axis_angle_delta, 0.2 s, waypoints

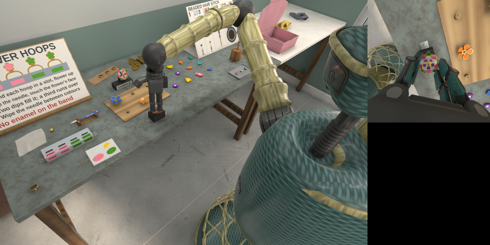R 571 -279 82, 0 -1 -100, 32 -95 1, 40. Base. Camera 391 396 706, 5 -69 -72, -99 -15 7

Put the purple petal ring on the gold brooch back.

position: 3.4 1.6 1.4; rotation: 0.00 0.00 1.00 7.4
